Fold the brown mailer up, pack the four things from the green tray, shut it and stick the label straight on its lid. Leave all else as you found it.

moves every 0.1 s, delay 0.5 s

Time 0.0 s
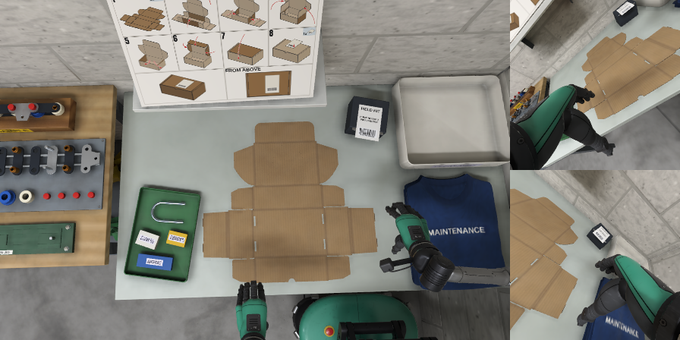C579 R599758257500600500497500600096t515488623i521606624m504606625r487607622l472604602e680736218 L504761205500600501503501400096t515512623i521394624m504394625r487393622l472396602e512761113

hold
B500502500
B499507500
B498513500
B498520500
B497526500
R498500500 B497532500
B496537500
B495541500
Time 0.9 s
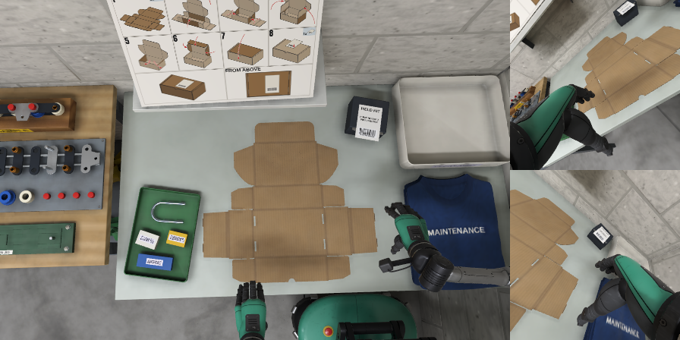C579 R597758257500600500498500600096t515488623i521606624m504606625r487607622l472604602e679736218 L503760205499600501503501400096t515512623i521394624m504394625r487393622l472396602e511761113

B495544500
B495548500
B494550500
L499500500 B494551500
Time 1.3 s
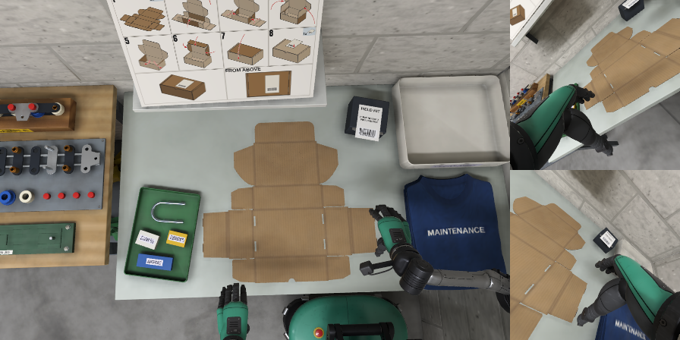C579 R585758255500600500497500600096t515488623i521606624m504606625r487607622l472604602e668736216 L490760203500600501503501400096t515512623i521394624m504394625r487393622l472396602e500761111

B494552500
B495552500
B495550500
B495547500
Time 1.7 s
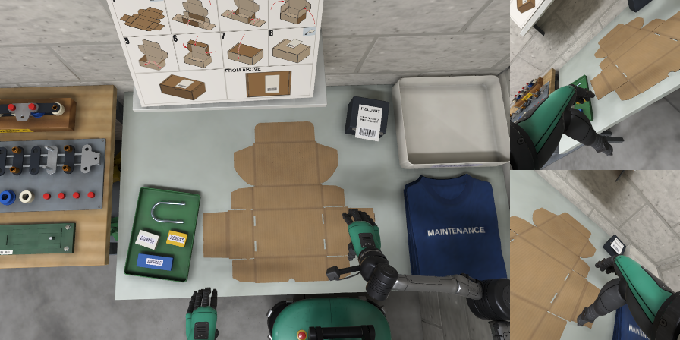C579 R565758252500600500498500600096t515488623i521606624m504606625r487607622l472604602e649736213 L470760200500600501503501400096t515512623i521394624m504394625r487393622l472396602e481761108

B495545500
B495541500
B496536500
B496531500
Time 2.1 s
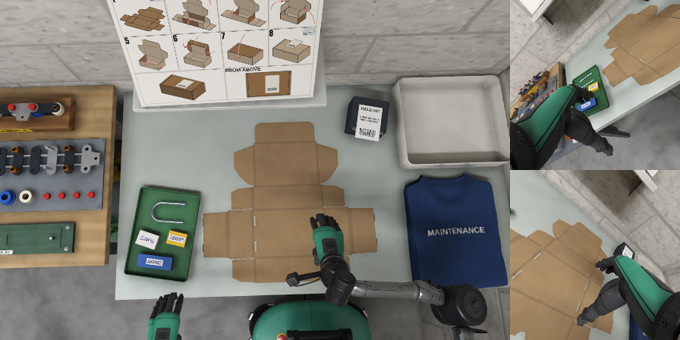C579 R542758249500600500498500600096t515488623i521606624m504606625r487607622l472604602e626736210 L448761197500600501503501400096t515512623i521394624m504394625r487393622l472396602e459761105

B497526500
B498520500
B499514500
B499507500
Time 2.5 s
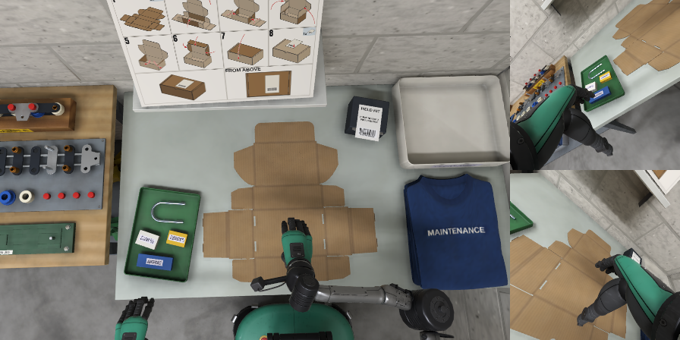C579 R523758246500600500498500600096t515488623i521606624m504606625r487607622l472604602e606736207 L429761194500600501503501400096t515512623i521394624m504394625r487393622l472396602e439761103

hold
hold
hold
Li499500500m500508500r500503501
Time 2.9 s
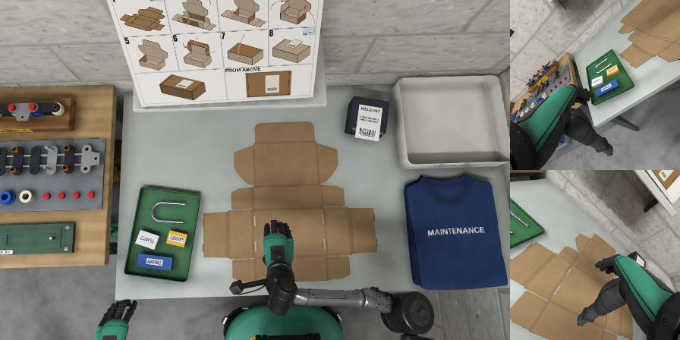C579 R512758245500600500498500600096t515488623i521606624m504606625r487607622l472604602e595736206 L418761193500600501503501400096t515512623i521394624m504394625r487393622l472396602e427761101

Li497500500m500530494r500525500l501510505
Li495500500m501553474r501555484l504540505
Li495500500m502552453r502559458l507562484
Lm502531457r502539446l506553457
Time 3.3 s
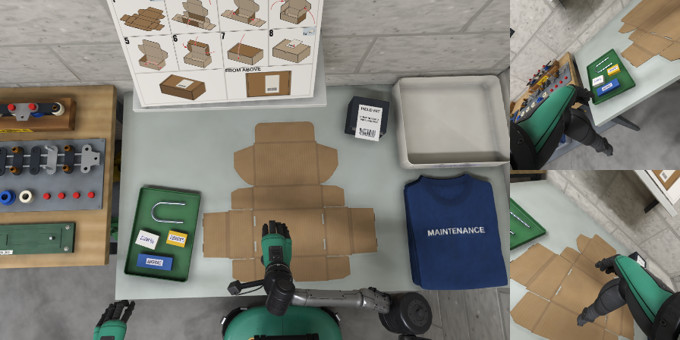C579 R512758245500600500498500600096t515488623i521606624m504606625r487607622l472604602e593735205 L418760193500600501503501400096t515512623i521394624m504394625r487393622l472396602e426761101

Ll503526456
Lr501502484l500503472
Lm500500497r501500495l500500492
Lm500500499l501500498
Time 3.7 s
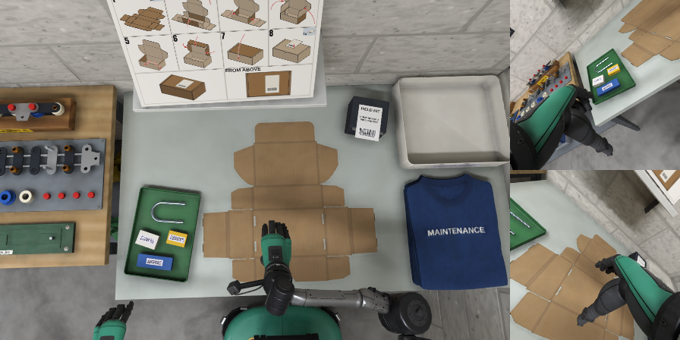C579 R512758245500600500498500600096t515488623i521606624m504606625r487607622l472604602e593736205 L417761193500600501503501400081t515512623i517395624m505437610r488435615l474422610e426761101

Lr500500499l501500498
Rm500498500
Ri498500500m500481499r500489501l500498501
Ri496500500m500456485r500458494l502476507
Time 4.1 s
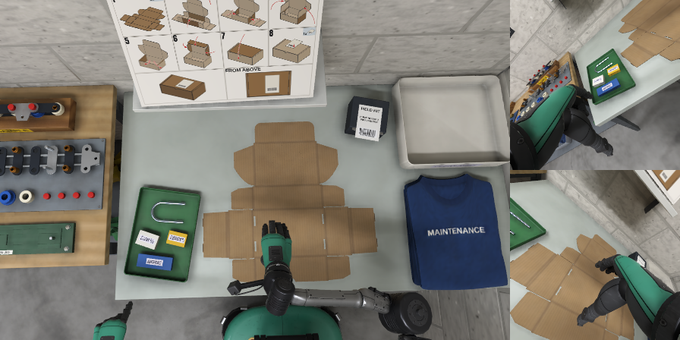C579 R512758245500600500498500600096t515488623i521606624m504606625r487607622l472604602e593736205 L417761193500600501503501400072t515512623i515395624m506456575r490460568l478461562e426761101

Ri495500500m502444462r502436467l506446496
Rm502458456r503448447l507438468
Ri498500500m502481468r502475456l504461454
Rl502488462
Rm500499494l500500484
Rm500500495r500501495l501500495
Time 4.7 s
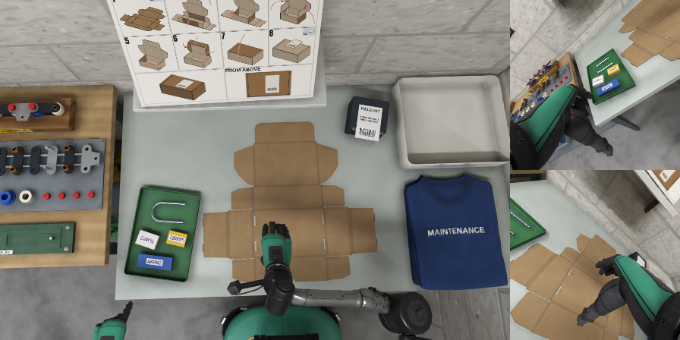C579 R512758245500600500498500600092t515488623i519606624m504585623r487591622l472598605e593736205 L417761193500600501503501400072t515512623i515395624m506456575r490460566l479461560e426761101

hold
hold
Rl500501499
hold
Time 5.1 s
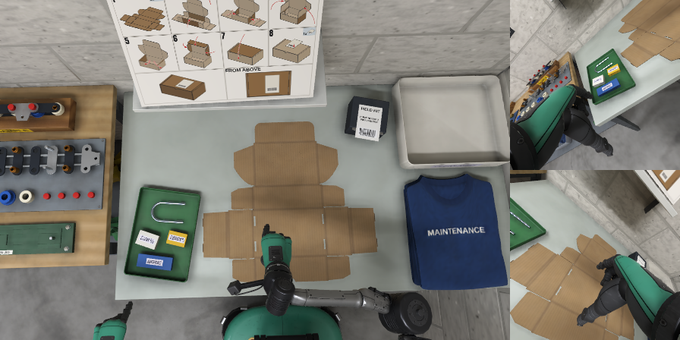C579 R512758245500600500498500600072t515488623i516605624m506543579r490539571l478538565e593736205 L417761193500600501503501400072t515512623i515395624m506456575r490460566l479461560e426761101

hold
hold
hold
hold
hold
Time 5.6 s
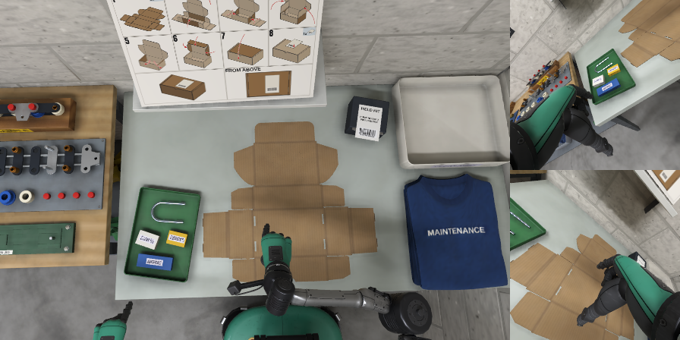C579 R512758245500600500498500600072t515488623i516605624m506543574r490540566l479539560e593736205 L417761193500600501503501400072t515512623i515395624m506456575r490460566l479461560e426761101

hold
R499501499499500501500
R498504497497499502500
R497507494495498504500e504503499
R496510491493497506500e507503499
R494512488491496507500e508505498
R492513485489496509500e509507498
R491513482487496511500e511508497
R490513479485496513500e513510496
R490511476483496515500e514511494
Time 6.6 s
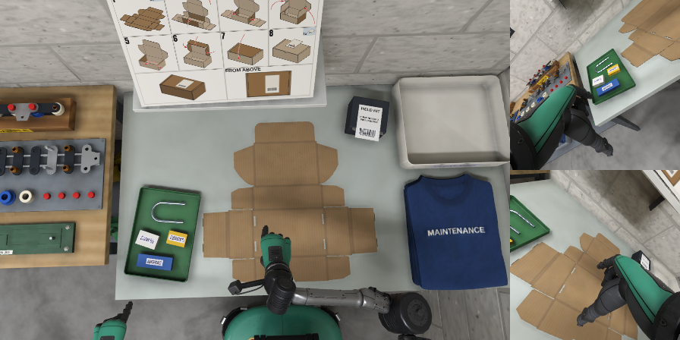C579 R511760243497600496496504600072t515488623i516605624m506543574r490540566l479539560e594737205 L417761193500600501503501400072t515512623i515395624m506456575r490460566l479461560e426761101

R489509472480497517500e516512493
R489505470478498519500e518512493
R489500469476500521500e519513492
R489493469474502522500e519513490
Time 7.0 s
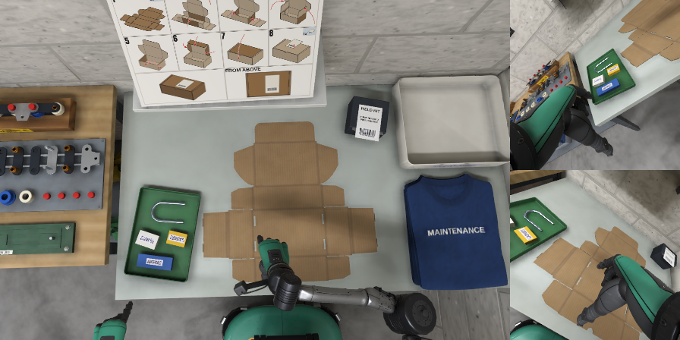C579 R507766236485597479489519598072t515488623i516605624m506543574r490540566l479539560e598739204 L417761193500600501503501400072t515512623i515395624m506456575r490460566l479461560e426762101

R490484470473503524500e520512489
R491475474471505526500e520512488
R493465481469507527500e520511488
R495455489468509528500e519509487
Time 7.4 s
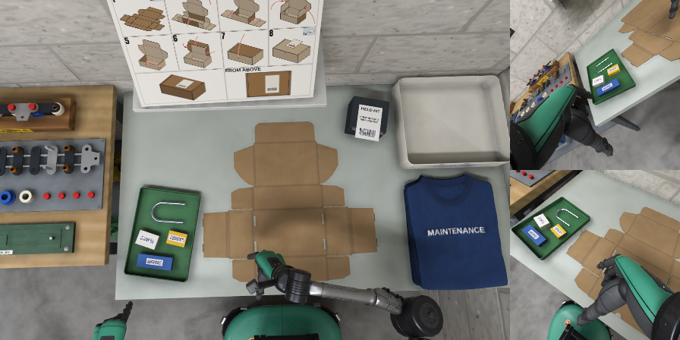C579 R501769223464580453477542588072t515488623i516605624m506543574r490540566l479539560e604744202 L417761193500600501503501400072t515512623i515395624m506456575r490460566l479461560e426761101

R499449499468512529500e519509487
R505445510467515529500e519507487
R512446522464517528500e519507486
R519451533463518526500e518506486
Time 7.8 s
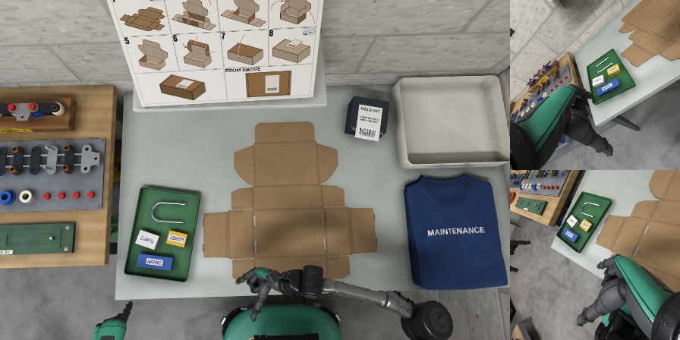C579 R496762210439538431462562568072t515488623i516605624m506543574r490540566l479539560e613749197 L417761193500600501503501400072t515512623i515395624m506456575r490460566l479461560e426762101

R526460543461520524500e518506485
R533472551459522522500e518505484
R538486556458523520500e518504484
R543502558457523517500
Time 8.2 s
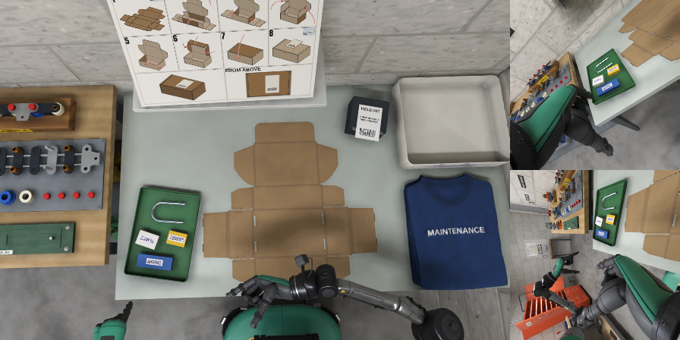C579 R495738209424476440443569544072t515488623i516605624m506543574r490540566l479539560e621753192 L417761193500600501503501400072t515512623i515395624m506456575r490460566l479461560e426762101

R546516557455523514500
R549527555454523513500e514501485
R551536550454522512500e512501487
R552544542455520512500e511500488
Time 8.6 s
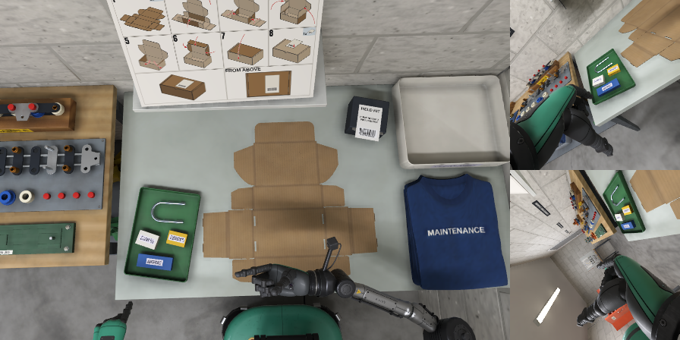C579 R506719229431428492429566524072t515488623i516605624m506543574r490540566l479539560e629754186 L417761193500600501503501400072t515512623i515395624m506456575r490460566l479461560e426761101

R551548533455519512500e510500489
R548550522456518511500e509499490
R544551508456516510500e508498491
R539549497458515509500e508498491
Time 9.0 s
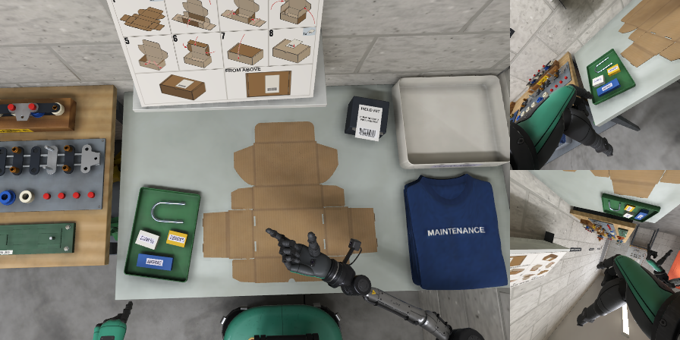C579 R526724256457433561420560509072t515488623i516605624m506543574r490540566l479539560e636754179 L417760193500600501503501400072t515512623i515395624m506456575r490460566l479461560e426761101

R533545488459513509500e507497492
R527539481461511510500e507497493
R523533476463510510500e506497494
R519525474465509510500e505498495
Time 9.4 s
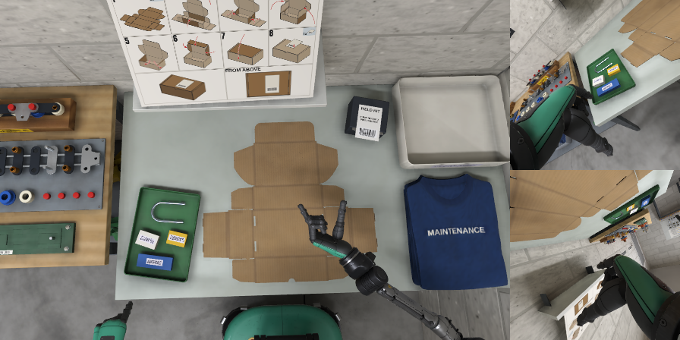C579 R550747272488484598411546496072t515488623i516605624m506543574r490540566l479539560e640754175 L417761193500600501503501400072t515512623i515395624m506456575r490460566l479461560e426761101

R514516472467507510500e504498496
R511511471469506510500e503498496
R508505472472504510500e503498497
R507500473475503509500e503498497
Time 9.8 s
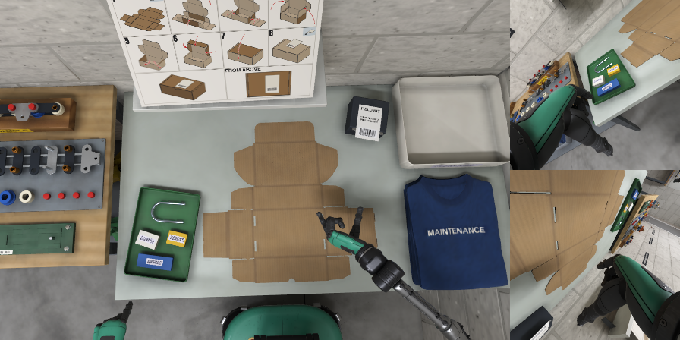C579 R565769267505544590405529491072t515488623i516605624m506543574r490540566l479539560e644753171 L417761193500600501503501400072t515512623i515395624m506456575r490460566l479461560e426761100

R506497475477502508500
R504494477480501508500
R503493479482501507500
R503491481484500506500
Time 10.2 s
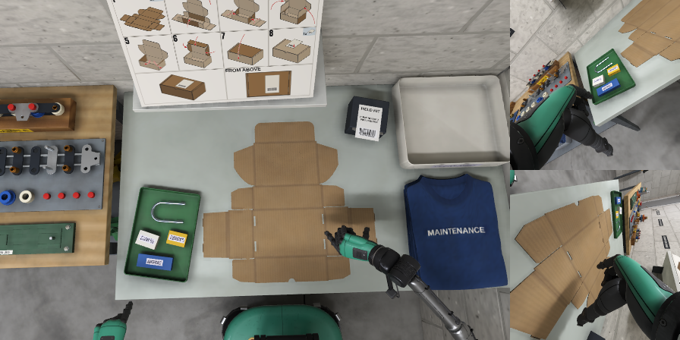C579 R572779254504582557401510493072t515488623i516605624m506543574r490540566l479539560e646752168 L417760193500600501503501400072t515512623i515395624m506456575r490460566l479461560e426761101

R503491484487500505500
R503492487489500504500
R502494490492499503500
R501495493494499503500
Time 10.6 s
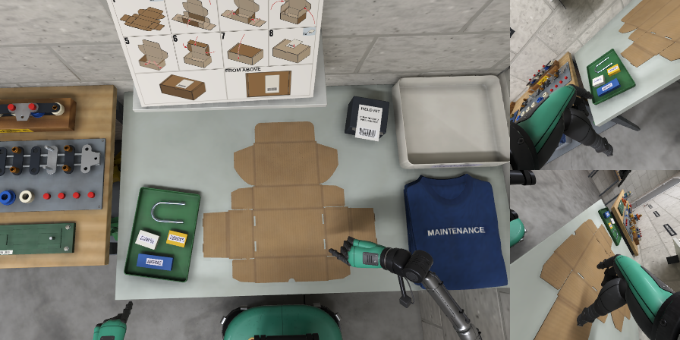C579 R574779241493596526400494495072t515488623i516605624m506543574r490540566l479539560e648751166 L417761193500600501503501400072t515512623i515395624m506456575r490460566l479461560e426762101

R501497495496500502500
hold
hold
hold
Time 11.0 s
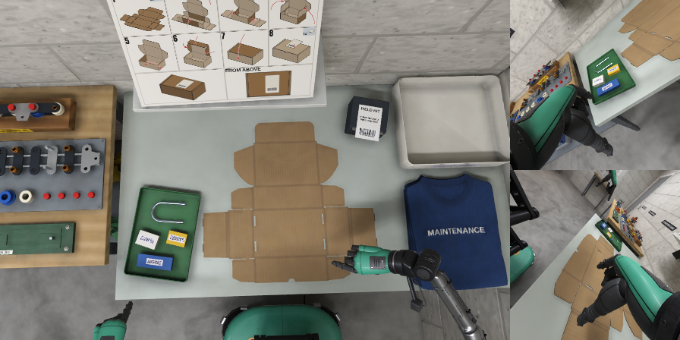C579 R575775233485599506401486497072t515488623i516605624m506543574r490540566l479539560e649750166 L417761193500600501503501400072t515512623i515395624m506456575r490460566l479461560e426762101

hold
hold
hold
Rt500505501i500496501 L512503506501508499500t500495502i500510502
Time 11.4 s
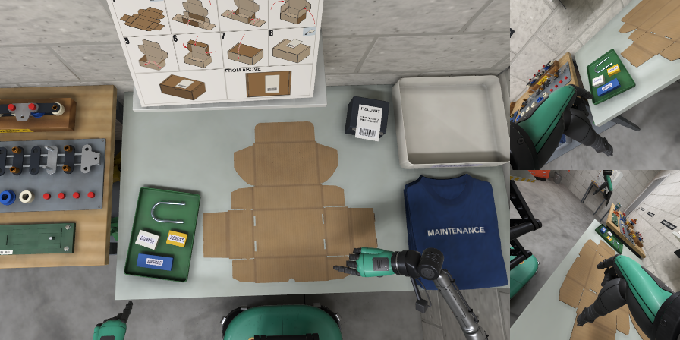C579 R576774230483598500402483498072t515488623i516605624m506543574r490540566l479539560e649750165 L417761193500600501503501400072t515512623i515395624m506456575r490460566l479461560e426762101

R500500500t500510501i500490501 L524505512501516499500t500490501i500516500
R500501500t500511501i500489501 L528506515502519499500t500489501i500516497
R500502500t500511500i499487497 L528506515502519498500t500489500i500512491
R500502500t500511495i499487489 L527507515502519498500t500490496i501511484
Rt500512488i501486483 L527507515502519498500t500489489i501511486
R500501500t500512483i501489486 L528506515502518498500t500488483i501510491
R500502500t501509487i502490493 L528506514502518498500t501491486i501509498
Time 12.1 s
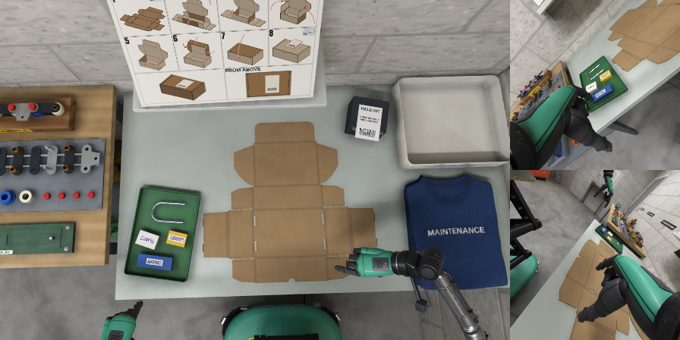C579 R576774230483598500402483498061t515495624i516598625m506543574r490540566l479539560e649750165 L424762196501600502488502401058t515505624i515408625m506456575r490460566l479461560e425761102

Rt501511492i501492498 L528506514502519498500t501489492i501505500
R500501500t501509497i501496499 L527506515502519497500t500496500i500501500e488487517
R500501500t500501499i500497499 L527506515502519497500t500492498i501507497m500500498r500500498l500499498
Rt500504499i501492498m500500498r500500498l500500498 L528507514502518498500t500498499i500501500m500500499r500499500l500499500
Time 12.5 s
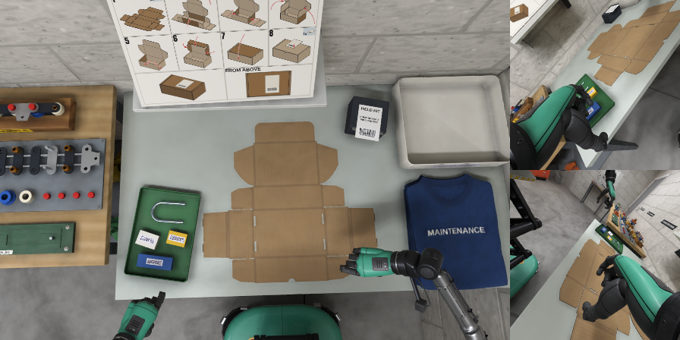C579 R576775230483598500402483498036t516510617i516579612m506543574r490540566l479539560e649750165 L436765203504600503460505408036t516491618i516423608m506456575r490460566l479461560e422760107

R500502499t500501500i500499500m501500500r500500499l501500500 L528507515502518498500t501497499r500500501
Rm500500501r501500500 L529506515502519498500t501498500m500500501r500500501l500500501
R500501500t500501500r500500501l500500501 L529506515502519498500t500496499i500504499m500500499r500500499l500500499
R500501500 L528506515502519497500t500499499i500499500m500500501r500500499l500501500
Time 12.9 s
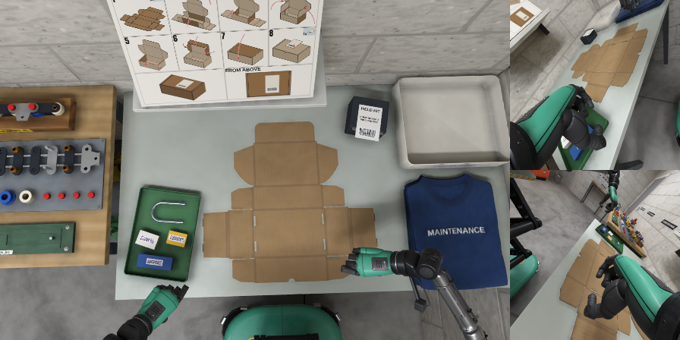C579 R576775230483598500402483498020t517522606i517571607m506543574r490540566l479539560e649750165 L449768209508600504436508424023t516480608i517429607m506456575r490460566l479461560e417756114

R500501500 L523505513502516498500i500499500r499500500
R500501500 L518504511502512498500r500500501e499492524
L517503510502511498500e507522523
R500500500 L521504511502513498500
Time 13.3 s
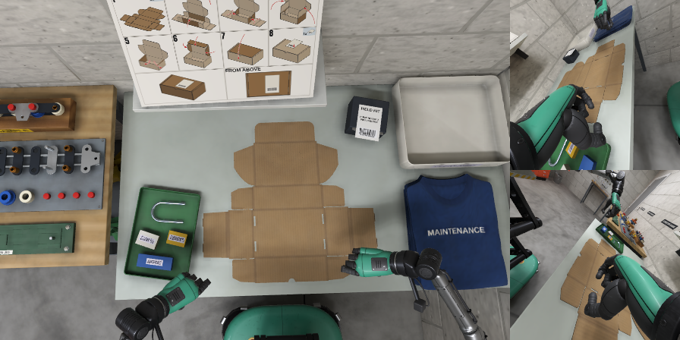C579 R575776230483598500402483498018t517523606i517569607m506543574r490540566l479539559e649750165 L461771216511599503417511445018t517476607i517431608m506456574r490460566l479461560e411747124

R500500500 L525505514502516499500l500499500
R500501500 L528506515502519499500
R501502500 L528506515502519498500
L520504511501513499500
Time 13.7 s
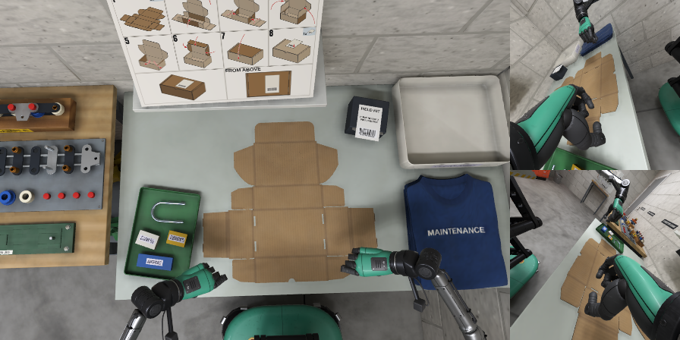C579 R575777230483598500402483498017t517524606i517570607m506543575r490540566l478539560e649750165 L470774221514599502408514465017t517475606i517431607m506456574r490460566l478461560e407736137

L509501504
hold
L499499499
hold
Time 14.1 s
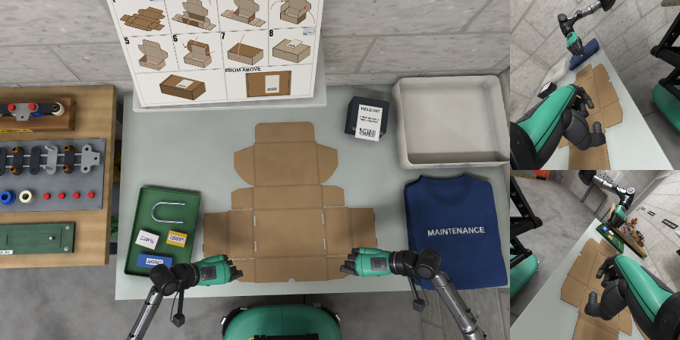C579 R575777230483598500402483498017t517524606i517570607m506543575r490540566l478539560e649751165 L481776227516599501402516489017t517476606i517431607m506456574r490460566l478461560e416752152

hold
R500502500 L500501500
R499508500e496515501 L500507500e503511500
R499516500499499500500e494529503 L500516500e504525502
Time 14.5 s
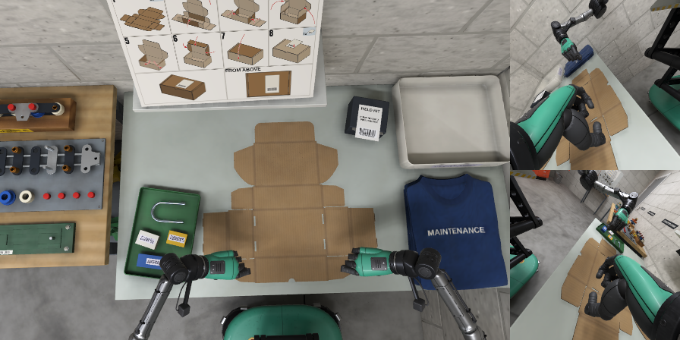C579 R576777230483598500402483498017t517524606i517570607m506543575r490540566l478539560e649751164 L485777229517599500401517497017t517476606i517431607m506456574r490460566l478461560e421756159

R500524500e495536503 L500525500e504533502
R501527501e496536501 L499527501499500500500e503533502
R500524501e497532501 L500524501e502530502
R500520500e499528502 L500519499e500526503
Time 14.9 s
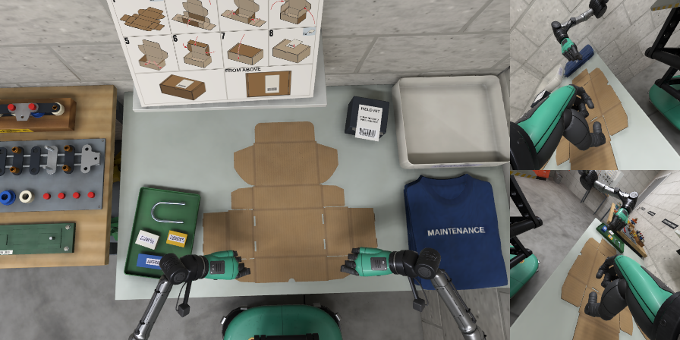C579 R576778230483598500402483498017t517524606i517570607m506543575r490540566l478539560e649751164 L485778229517599500401517497017t517476606i517431607m506456574r490460566l478461560e421756159

R500518499e500528502 L500518499e499526502
R500514499e500528503 L499515500501500500500e499526503
R500507500e499523504 L500507500e499522504
R500499500501500500500e499512503 L500499499e500510503
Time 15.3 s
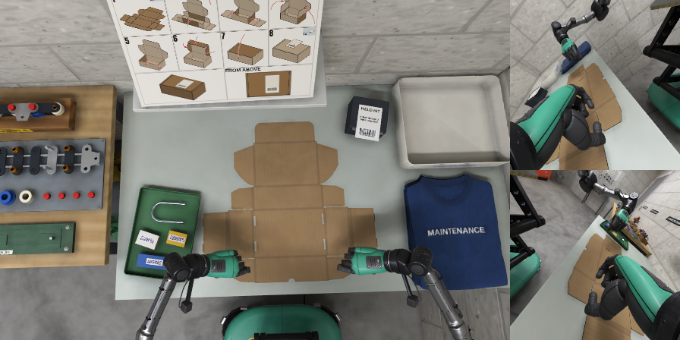C579 R575789231482598499402482497017t517524606i517570607m506543575r490540566l478539560e647765165 L485789229517599499402517497017t517476606i517431607m506456574r490460566l478461560e422768159

hold
hold
hold
hold
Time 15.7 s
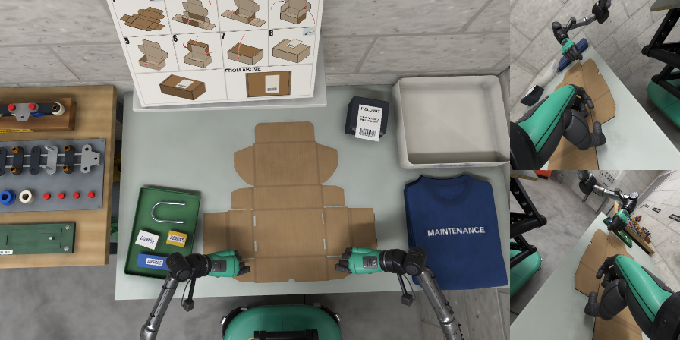C579 R576797230483598499402483497017t517524606i517570607m506543575r490540566l478539560e646777166 L485796229517599500402517497017t517476606i517431607m506456574r490460566l478461560e422780160

R503512500 L500513501
R507521499499500500500 L500523501501500500500
R506520499 L500522500
R502513500 L500514500
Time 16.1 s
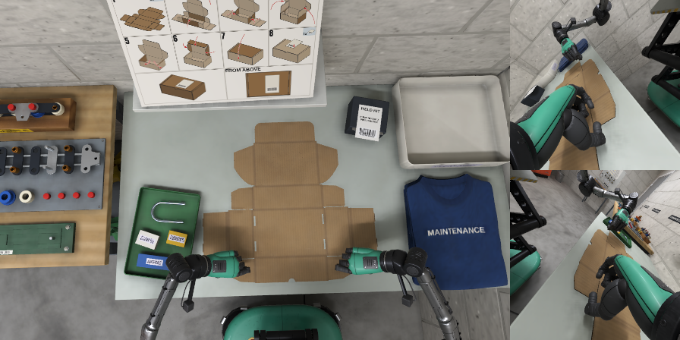C579 R576796230483598500402483497017t517524606i517570607m506543575r490540566l478539560e646780167 L485795229517599500402517497017t517476606i517431607m506456574r490460566l478461560e422782161

R500507500 L500507500
Lt500501501
Rt501499501 L501506500499500499500t501501502
Rt501499502
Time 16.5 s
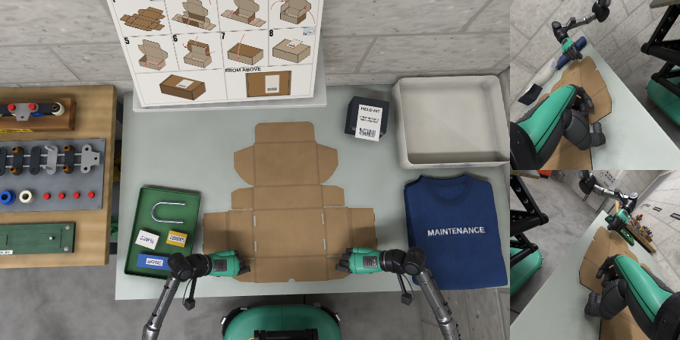C579 R577802230483598499402483497017t517524606i517570607m506543575r490540566l478539560e646781165 L485802229517599501402517497017t517476606i517431607m506456574r490460566l478461560e422784159

R498504500
R495504500t502499502 L504505500
R492504501 L508505501t501502503
R490504501t502499502 L510504501
R490504500 L510504500t501502503
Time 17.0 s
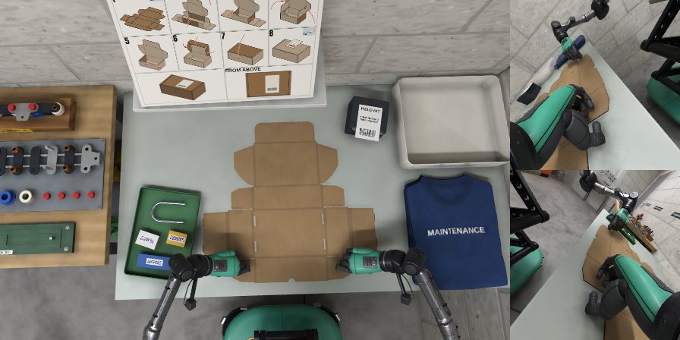C579 R578803230483599499401483497017t516525605i517570607m506543575r490540566l478539560e646781164 L485803229516599501401517497017t516475605i517431607m506456574r490460566l478461560e423784158

Rt501499502 L507504500
hold
R498505500 Lt501501502
Rt500499502
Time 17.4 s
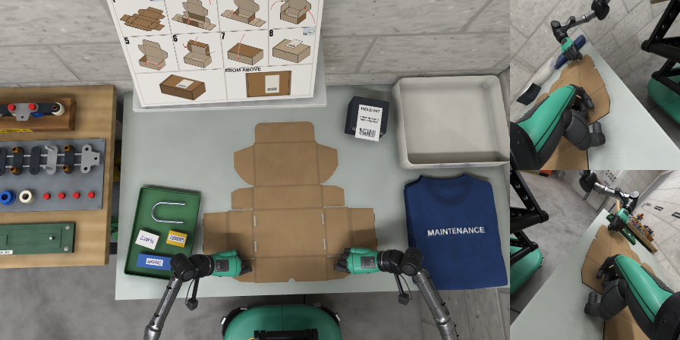C579 R576803230483599499401483497017t517525606i517570607m506543575r490540566l478539560e646782165 L487803229516599501401516497017t517475606i517431607m506456574r490460566l478461560e423784159

hold
R496505500 L504505500t501500502
R494505500t500500502 L506505500
R494505500
Lt501497500
Rt500503501 L504507501
Lt502495500
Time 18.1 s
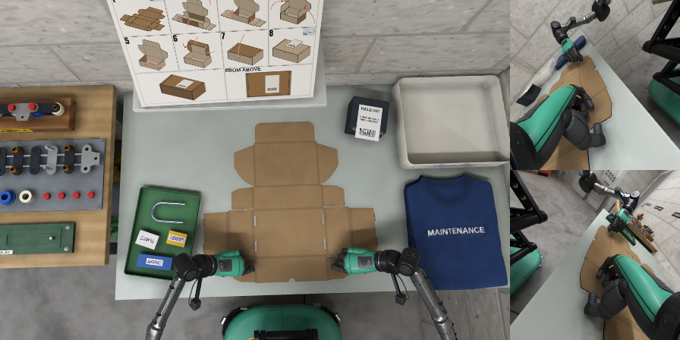C579 R574803230483599500401483497018t517524606i517570607m506543575r490540566l478539560e645782165 L488802229517599501401517497018t517477607i517431607m506456574r490460566l478461560e424785160

Rt500504501 L504506500t501495500
R495504500499500503500t500505500 L505503500499500497500t501494500
R494501500499500505500t500506500 L506500500499500494500
R494497500499499508500 L506497500500501491500t501492499
R495493500500499511500t500509499 L506493500500501489500t501491498
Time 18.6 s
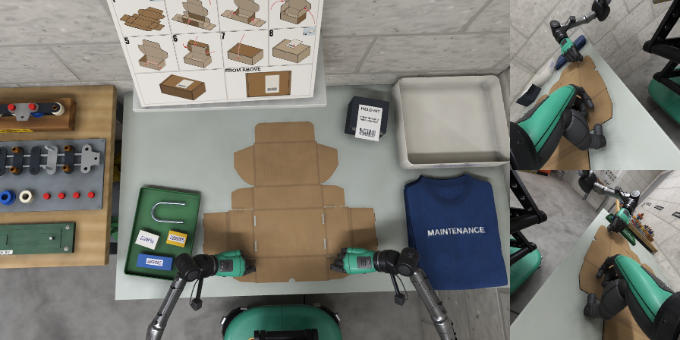C579 R573803230484599500401484498020t517521607i517570607m506543575r490540566l478539560e645783166 L489802229516599501401516497021t517479607i517431607m506456574r490460566l478461560e424785160

R495489499500500514500t499511497 L505488500500500487500t501489497
R495484499499500516500t499513495 L506484499500500484500t500487495
R492482498499499518500t499515494 L508483498500501482500t500486495
R489483498499499520500 L510484498500501480500t500486495
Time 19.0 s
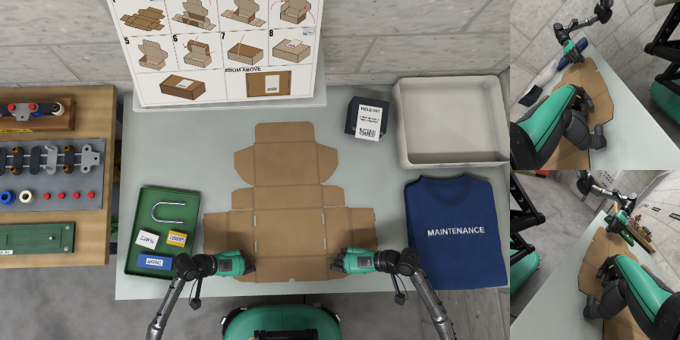C579 R573802230480598499402480498022t517519608i517570607m506543575r490540566l478539560e645783165 L490802229520598501402520497022t517481609i517431607m506456574r490460566l478461560e424786160

R486487499499499520500 L513486499500501480500t500487497
R484491500499500518500t501511499 L515490500500501481500
R480495500499500512500t502506501 L519494501499500488500
R477497499t502499503 L521496501499500496500t502501502
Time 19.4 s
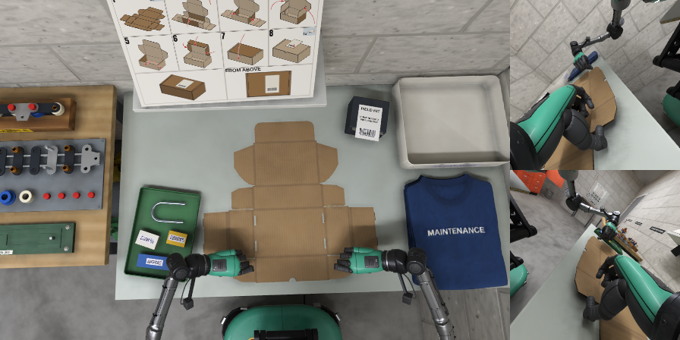C579 R572796230461592499408461498024t517517609i517570607m506543575r490540566l478539560e644785163 L490796230539592502408539497023t518482608i517431607m506456574r490460566l478461560e425788157

R475498499500499499500t502494505 L524497500500500502500t502505504
R476496499500499495500t501494503 L525497500500500505500t501506504
R476498499500500493500t500495502 L525498500500500506500t501506503
R476502499500500494500t500495502 L524501500500500506500t500505503
